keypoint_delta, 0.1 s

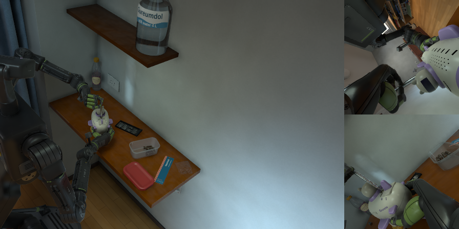R -226 1191 1294, -29 11 95, 96 3 29, 73, tips 15 3 125, 21 92 126, 4 90 125, -12 85 121, -28 104 102. L -219 1032 1304, 97 3 -23, 23 -1 97, 0, tips 16 -39 105, 19 -55 107, 6 -45 62, -10 -43 56, -22 -42 51. Base. Camera 1271, 9 62 78, 99 -14 0

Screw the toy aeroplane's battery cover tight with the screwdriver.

R501501500513500505486499497t504554487i499463495m501480498r500500500l500501499 L504492510495503480491503481t507475483i509530467m500500500r500500500l500500500 B500500500
